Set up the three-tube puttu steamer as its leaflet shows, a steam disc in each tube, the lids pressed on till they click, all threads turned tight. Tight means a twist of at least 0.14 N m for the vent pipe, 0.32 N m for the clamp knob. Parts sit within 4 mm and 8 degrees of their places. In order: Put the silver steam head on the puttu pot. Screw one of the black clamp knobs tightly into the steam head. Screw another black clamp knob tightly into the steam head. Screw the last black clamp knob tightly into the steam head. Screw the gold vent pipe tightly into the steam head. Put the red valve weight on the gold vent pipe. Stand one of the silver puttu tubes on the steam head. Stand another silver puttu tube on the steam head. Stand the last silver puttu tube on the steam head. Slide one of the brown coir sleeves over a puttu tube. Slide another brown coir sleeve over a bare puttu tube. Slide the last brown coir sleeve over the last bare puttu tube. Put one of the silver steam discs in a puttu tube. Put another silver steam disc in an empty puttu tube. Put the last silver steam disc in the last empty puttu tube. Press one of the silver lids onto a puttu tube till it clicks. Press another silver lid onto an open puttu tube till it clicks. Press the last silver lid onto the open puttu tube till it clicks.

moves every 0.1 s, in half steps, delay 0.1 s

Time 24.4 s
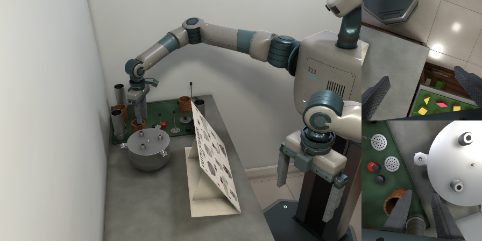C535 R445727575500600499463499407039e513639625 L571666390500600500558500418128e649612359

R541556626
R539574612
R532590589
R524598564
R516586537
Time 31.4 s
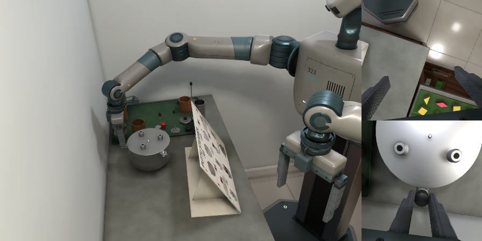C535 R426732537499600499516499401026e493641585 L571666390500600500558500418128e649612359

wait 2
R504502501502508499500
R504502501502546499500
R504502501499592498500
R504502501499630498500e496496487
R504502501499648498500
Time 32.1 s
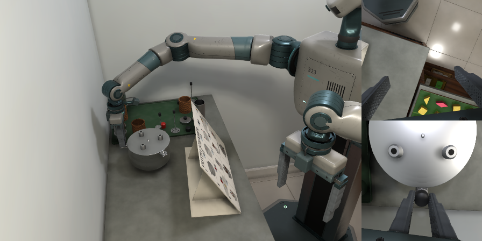C535 R426732537499600499498499400026e493641585 L571666390500600500558500418128e649612359

R504502501499654498500
R504502501499656498500
R504502501499656498500
R504502501499656498500e498494486 Le496502501
R504502501499656498500
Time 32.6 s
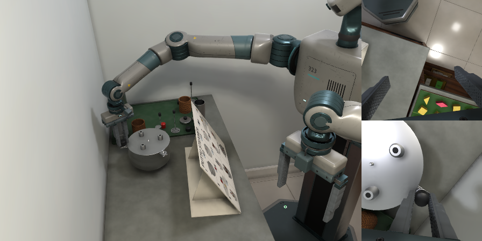C535 R426732537499600500414499449026e493640584 L571666390500600500558500418128e649611359

R504502501497650499500
R504502501497610499500
R504502501498564501500
hold
hold
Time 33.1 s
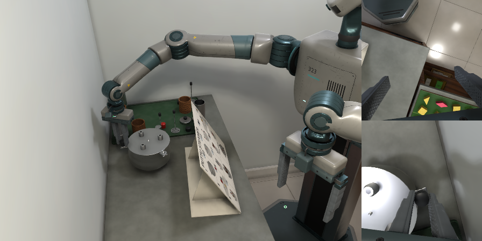C535 R426732537499600500406499533026e493638583 L571666390500600500558500418128e649611359

hold
hold
hold
R503498501500500500500
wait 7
R504500501500458500510
R504502501500416500500
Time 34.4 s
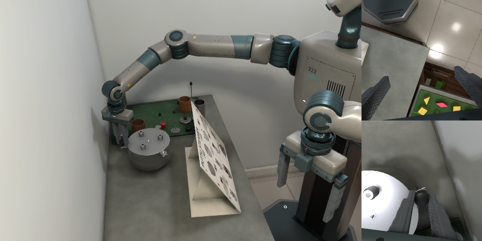C535 R426732537499600500407499537026e493638584 L571666390500600500558500418128e649611359

R504500499500378500500
R502498499500364500500
R502496499500360500500
R502498499500360500500e495510491
R502498499500360500500
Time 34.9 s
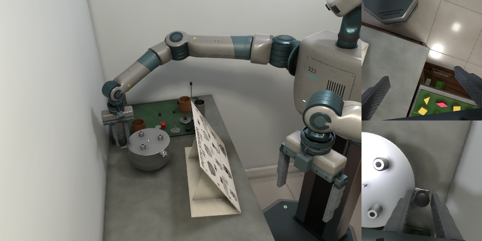C535 R426733537499600500406499466036e493640585 L571666390500600500558500418128e649611359

R502498499500360500500
R502496499500358500500
R504498501501358502500
R504496499501358502500
R504498501501374502463e497504490 Le496502501
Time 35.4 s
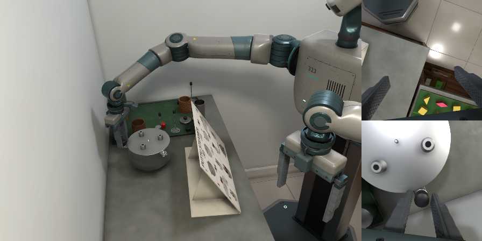C535 R426733537500600499473499404036e493641585 L571666390500600500558500418128e649611359

R502496499500444500500
R502498499500528500500
R502498499500596500500
R502498499500628500500
R503498501500638500500
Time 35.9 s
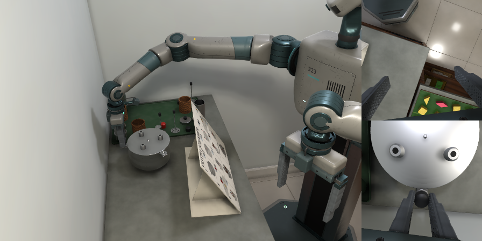C535 R426733537500600499501499400026e493641585 L571666390500600500558500418128e649611359

R503498501500640500500e496496489
R503498501500642500500
R503498501500642500500
R503498501500642500500
R503498503500642500500e498492486 Le496502501
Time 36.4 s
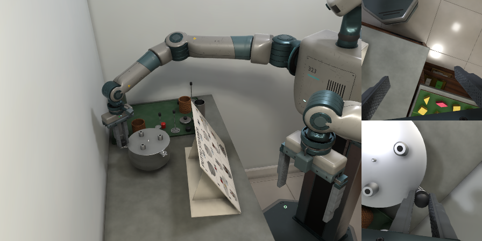C535 R426733537499600500419500441026e493640584 L571666390500600500558500418128e649611359

R505498503500642500500
R505498503500636500500
R505498503498600501500
hold
hold
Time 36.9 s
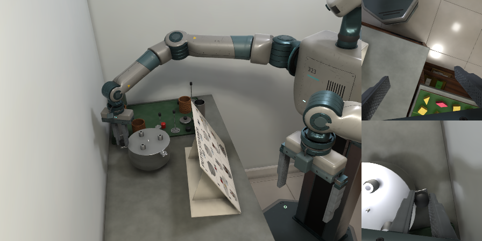C535 R426733537500600500404499528026e493639583 L571666390500600500558500418128e650611360

hold
hold
hold
R504496501500500500500
hold
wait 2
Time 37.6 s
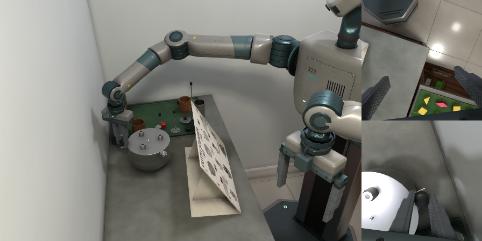C535 R426733537499600500408499539026e493638584 L571666390500600500558500418128e650611360

R504496501500500500500
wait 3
R504496499499458498510e499520496
R504498499499416498500
R504498499500380500500
R502498499500366500500
R502498499500360500500
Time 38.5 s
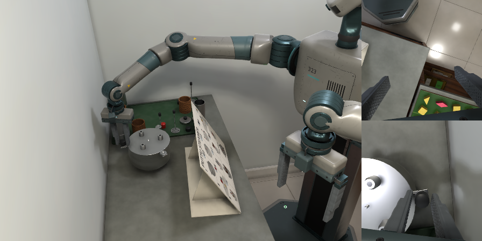C535 R426733537500600500400500506036e493641584 L571666390500600500558500418128e650611360

R502496499500358500500
R503498501500358500500
R502496499500358500500
R502498499501358502500e498506492
R504496499501358502500
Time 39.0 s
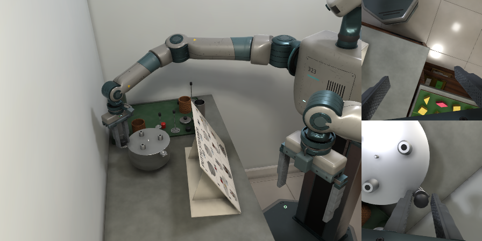C535 R426733537500600500437500422036e493643585 L571666390500600500558500418128e649611360

R504498499500358500500
R504496499500368500463
R504498499500436500500
R504498499500518500500
R504498499500590500500e496498489
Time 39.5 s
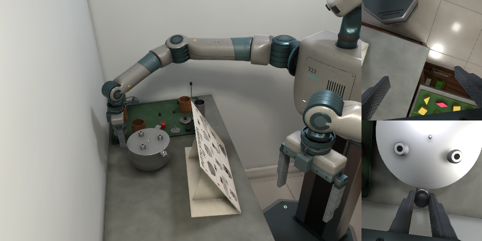C535 R426733537500600500520500402026e493644585 L571666390500600500558500418128e649611360

R502498499500624500500
R502498499500638500500
R503498501500640500500
R503498501500642500500e499492490
R503498501500642500500
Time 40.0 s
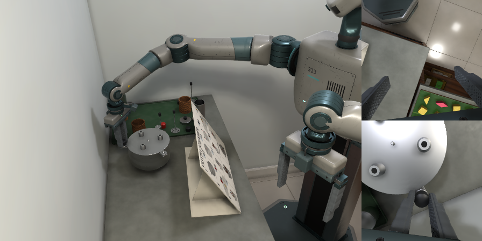C535 R426733537500600500450500414026e493643585 L571666390500600500558500418128e649611360

R504498501500642500500
R504498501500642500500
R504498501500642500500
R504498501500638500500
R504498501500604500500
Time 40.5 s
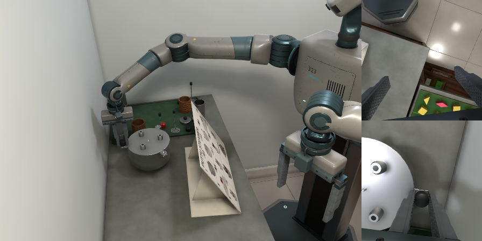C535 R426733537500600500400500492026e493642584 L571666390500600500558500418128e649611360

R504498501500562500500
hold
hold
hold
hold
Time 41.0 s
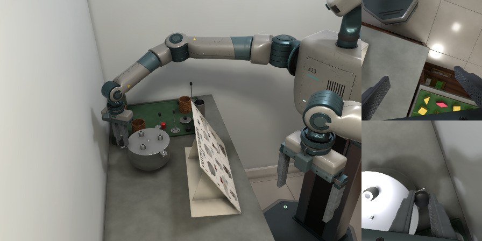C535 R426733537500600500407500537026e493641584 L571666390500600500558500418128e649611360

R504498501500456500510
R504498501500414500500e498500492
R504498501500376500500
R503496501500364500500
R502496499500358500500
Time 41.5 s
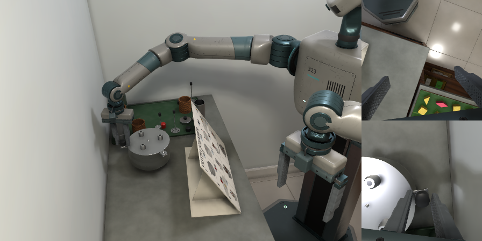C535 R426733537500600500400500505036e493641585 L571666390500600500558500418128e649611360

R502496499500358500500
R502498499500358500500
R502498499500358500500
R503498501500358500500e497508490
R502498499500358500500
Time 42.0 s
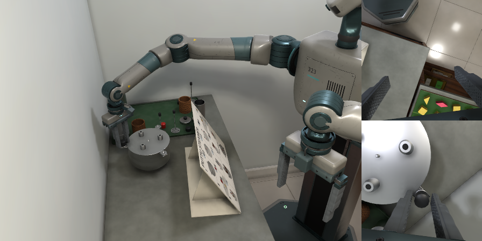C535 R426733537500600500439500421036e493643585 L571666390500600500558500418128e649611360

R504498499500358500500
R504498499501372502463
R504496499501444502500
R502496499500528500500e499496490
R502496499500594500500
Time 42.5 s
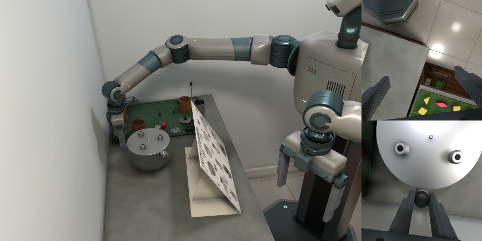C535 R426733537500600500521500402027e493644585 L571666390500600500558500418128e649611360

R503496501500628500500
R503496501500638500500
R503496501500640500500
R503496501500642500500
R503496501500642500500e496496489
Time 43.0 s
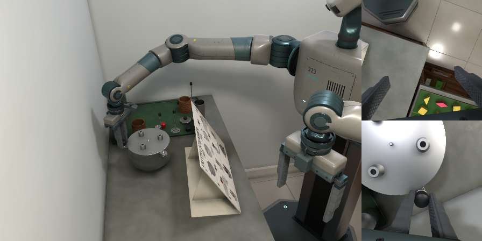C535 R426733537500600500448500414026e493643585 L571666390500600500558500418128e649611360

R503496501500642500500
R505496503500642500500
R505496503500642500500
R505496503500636500500
R504496501500600500500
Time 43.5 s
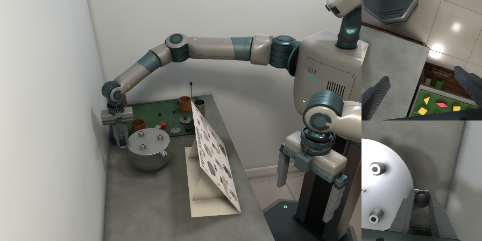C535 R426733537500600500400500494026e493642585 L570666390500600500558500418128e649611360

hold
hold
hold
R506496500500502500500
hold
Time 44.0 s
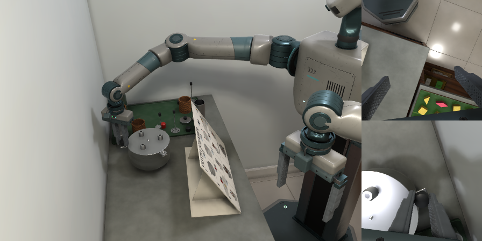C535 R426733537500600500407500537026e493642585 L570666390500600500558500418128e649611360

hold
hold
R504496499
hold
hold
hold
R504496499500500500500
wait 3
R504496501500456500510
R504496501500414500500
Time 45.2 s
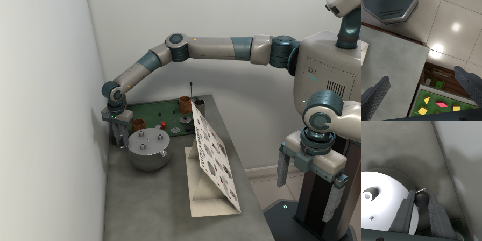C535 R426733537500600500407500537026e493642585 L571666390500600500558500418128e649611360

R504496501500378500500
R504498501500364500500
R502498499500360500500
R502498499500358500500
R502496499500358500500e496506489
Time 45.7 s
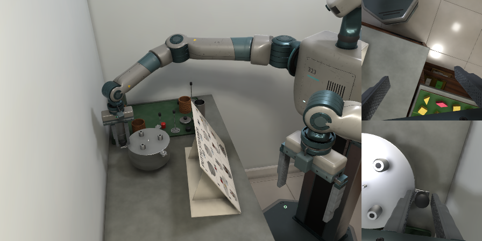C535 R426733537500600500406500467036e493643585 L571666390500600500558500418128e649611360

R504498499500358500500
R504498499501358502500
R504498499501358502500
R503498501501358502500
R502496499500372500463
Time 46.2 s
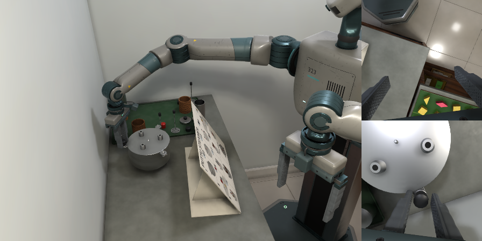C535 R426733537500600500474500404036e494644586 L571666390500600500558500418128e649611360

R502496499500442500500e496498487
R502496499500526500500
R502496499500594500500
R502496499500628500500
R502496499500640500500
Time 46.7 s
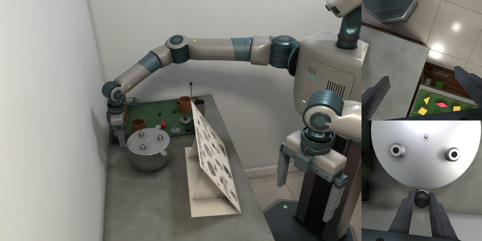C535 R426733537500600500502500400027e494644586 L571666390500600500558500418128e649611360

R503496501500642500500
R503496501500642500500
R503496501500642500500e499494490
R504496501500642500500
R504496501500642500500
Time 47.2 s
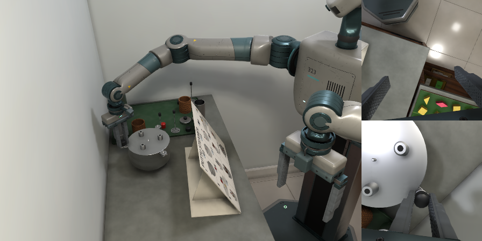C535 R426733537500600500420500440027e493644585 L571666390500600500558500418128e649611360

R504496501500642500500
R504496501498634501500
R504496501498600501500
hold
hold
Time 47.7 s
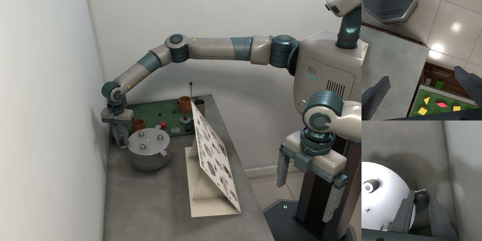C535 R426734537500600500404500527027e493643585 L570667390500600500558500418128e649611360

hold
hold
hold
R504496501500456500510e497500490
R504496501500414500500
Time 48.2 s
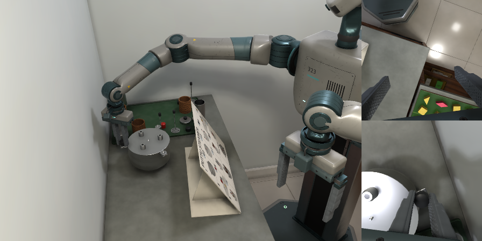C535 R426733537500600500407500537027e493643585 L570666390500600500558500418128e650611360

R504496501500378500500
R504496501498364501500
R503498501500360500500
R503498501500358500500
R502498499500358500500e496506489
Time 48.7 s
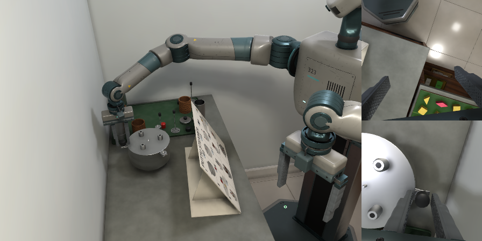C535 R426733537500600500406500467037e494643586 L571666390500600500558500418128e649611360

R501498497500358500500
R503498497500358500500
R504496499501358502500
R504498499501358502500
R503498501500372500463
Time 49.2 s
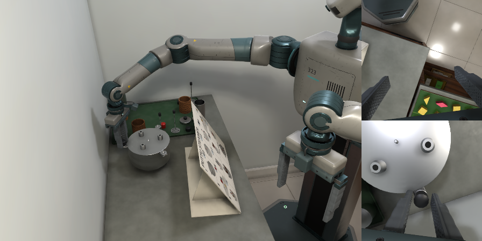C535 R426733537500600500474500403037e493644585 L571666390500600500558500418128e649611360

R502498499500444500500e495498485
R502496499500526500500
R502498499500594500500
R502498499500628500500
R503498501500638500500
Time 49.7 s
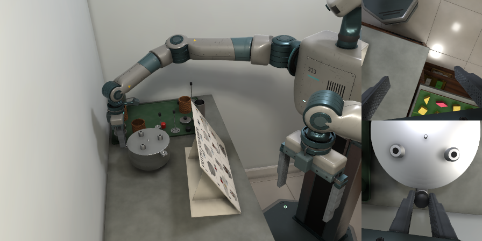C535 R426733537500600500502500400027e493644585 L571666390500600500558500418128e649611360

R503498501500642500500
R503498501500642500500
R503496503500642500500
R503496503500642500500
R503498503500642500500e496494489
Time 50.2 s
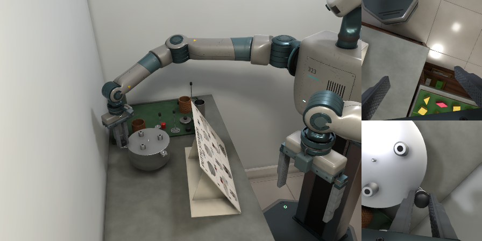C535 R426733537500600500420500440027e493644585 L571666390500600500558500418128e649611360

R505498503500642500500
R505498503500636500500
R505498503500600500500
hold
hold
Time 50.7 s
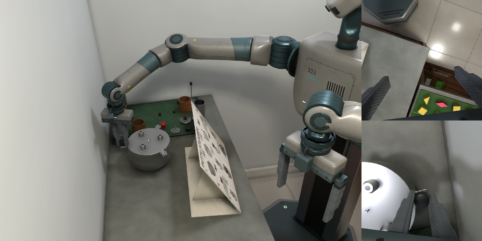C535 R426734537500600500404500527027e493642585 L570666390500600500558500418128e650611360

hold
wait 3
R504496501500500500500
hold
hold
hold
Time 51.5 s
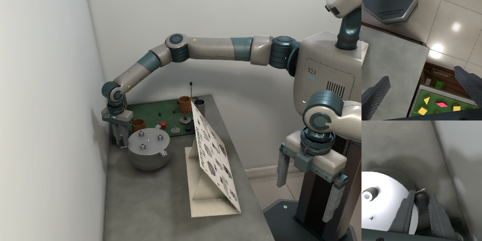C535 R426734537500600500407500537027e493642585 L570666390500600500558500418128e649611360

R504496501500500500500
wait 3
R504496501500458500510
R506496500500416500500
R504498499500380500500
R504498499500366500500
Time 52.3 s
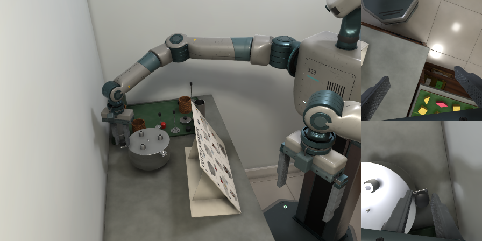C535 R426733537500600500401500514037e493642585 L571666390500600500558500418128e649611360

R502498499500360500500
R502498499500358500500
R502496499500358500500e496502489
R504498499500358500500
R503496497500358500500
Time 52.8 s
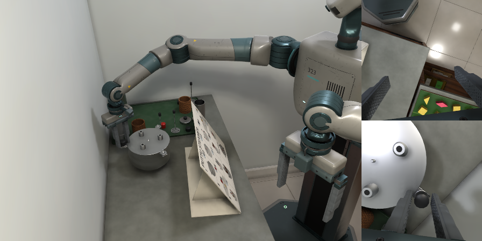C535 R426734537500600500431500428037e494644586 L571666390500600500558500418128e649611360

R504496499500358500500
R502496499501358502500
R503498501501368502463
R502498499501436502500
R504498499500520500500
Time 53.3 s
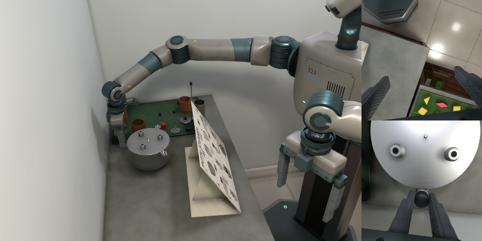C535 R426733537500600500518500402027e494645586 L571666390500600500558500418128e649611360

R502498499500590500500e499496490
R502498499500626500500
R503498501500638500500
R503498501500640500500
R503498501500642500500
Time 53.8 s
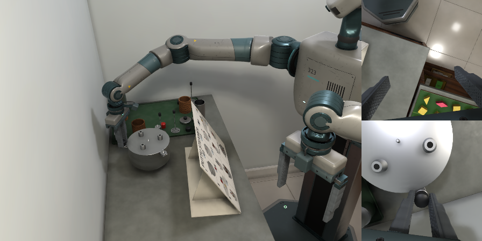C535 R426733537500600500458500409027e493644586 L571666390500600500558500418128e649611360

R503498501500642500500
R504498501500642500500e496494487
R505498503500642500500
R505498503500642500500
R505498503500638500500
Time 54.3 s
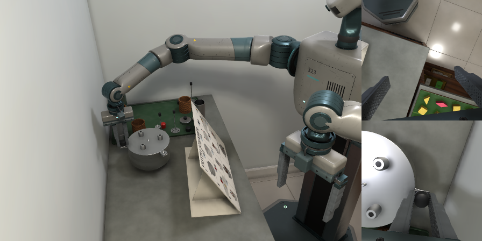C535 R426733537500600500402500482027e493643585 L571666390500600500558500418128e649611360

R505498503498604501500
R505498503498562501500
hold
hold
hold
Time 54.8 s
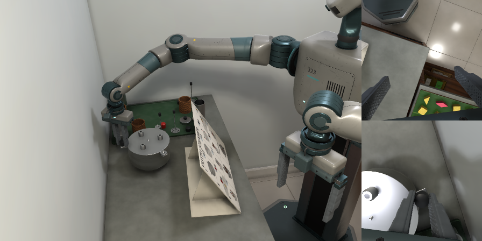C535 R426733537500600500407500537027e493643585 L571666390500600500558500418128e649611360

hold
R504496501500500500500
hold
hold
hold
R504496501500500500500
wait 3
R504498501500456500510
R504498501500416500500
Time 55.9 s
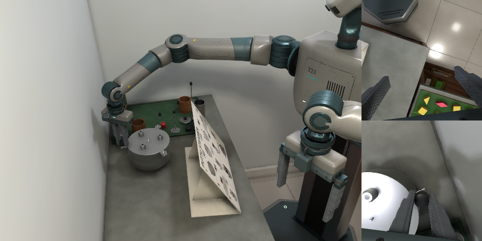C535 R426733537500600500408500538027e493643585 L571666390500600500558500418128e649611360

R504498501500380500500
R503498501500366500500
R503498501500360500500
R503498501500358500500
R502496499500358500500e500502492
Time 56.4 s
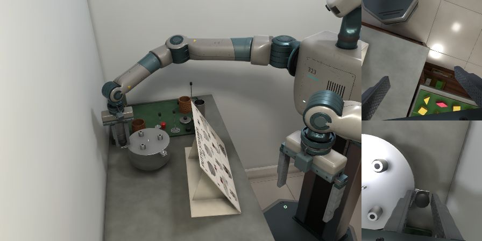C535 R426734537500600500403500478037e493644585 L571666390500600500558500418128e649611360

R504496499500358500500
R503496497500358500500
R504498499500358500500
R502498499500358500500
R502498499501368502463
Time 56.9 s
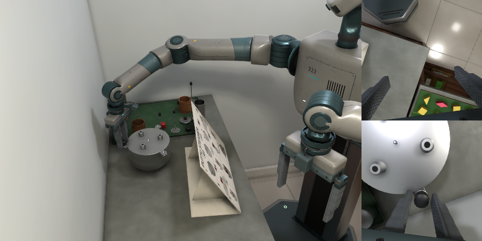C535 R426734537500600500472500404037e494645585 L571666390500600500558500418128e649611360

R503498501501436502500
R504496501500518500500
R504496499500590500500e496496489
R504496499500626500500
R504496501500638500500
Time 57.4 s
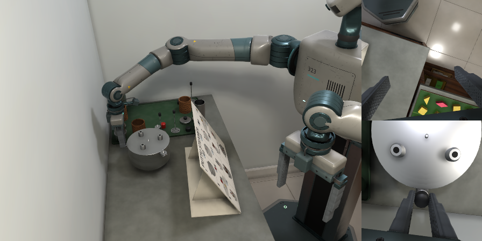C535 R426734537500600500504500400027e494646586 L571666390500600500558500418128e649611360

R504496501500640500500
R504496501500642500500
R504496501500642500500e496494487
R504496501500642500500
R504496501500642500500
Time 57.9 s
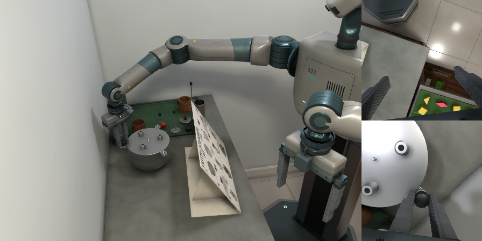C535 R426734537500600500421500439027e493645586 L570666390500600500558500418128e649611360

R504496501500642500500
R505496503500638500500
R505496503500604500500
R505496503500562500500
hold
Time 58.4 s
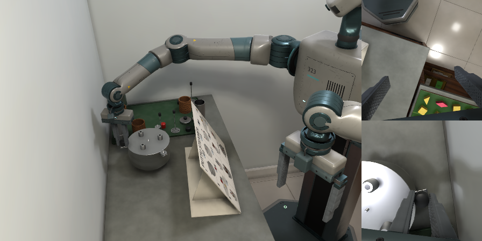C535 R426734537500600500403500526027e493643585 L570666390500600500558500418128e650611360

hold
R506496500
hold
hold
R504496501500500500500
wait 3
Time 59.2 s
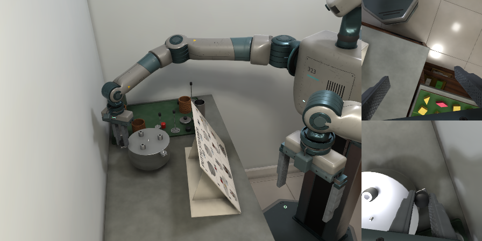C535 R426734537500600500407500537027e493643585 L570666390500600500558500418128e650611360

R504496501500456500510
R504496501500412500500
R504498501500376500500
R503498501500364500500
R502498499500360500500
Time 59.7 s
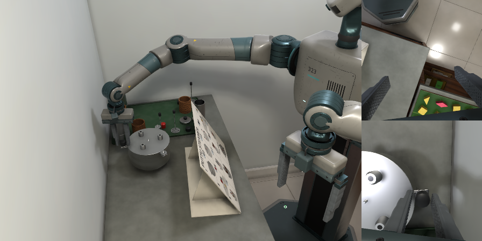C535 R426734537500600500400500494037e493644585 L571666390500600500558500418128e650611360

R502498499500358500500
R502498499500358500500e500504492
R504498499500358500500
R502496499500358500500
R504496499500358500500
